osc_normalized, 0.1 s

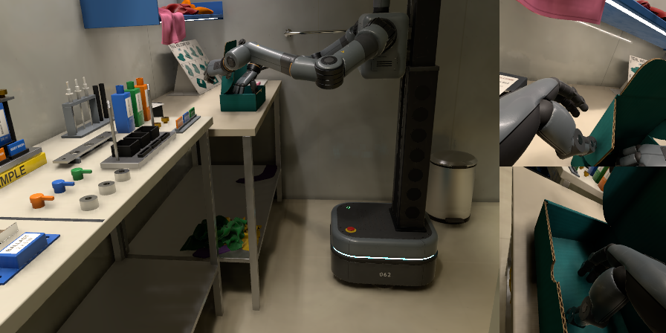R 610 -7 819, -2 2 -100, 67 74 0, 55, tips 17 10 124, 27 82 125, 6 81 124, -16 83 121. L 689 141 958, 4 -82 -57, -99 3 -12, 44, tips 16 -18 123, 26 -78 125, 6 -79 125, -15 -78 121. Base. Camera 263 1885 1187, 17 -93 -33, -98 -16 -5

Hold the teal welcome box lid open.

[0.000, 0.000, 0.000, 0.000, 0.000, 0.000, -0.29, 0.000, 0.000, 0.000, 0.003, 0.008, -0.004, 0.000, 0.008, -0.002, 0.000, 0.000, 0.000, -0.002, -0.049, 0.033, 0.001, 0.027, 0.003, 0.00, 0.000, 0.000, 0.000, 0.000, 0.000, 0.000, 0.000, 0.000, 0.000, 0.000, 0.000, 0.000, 0.000, 0.000, 0.000]
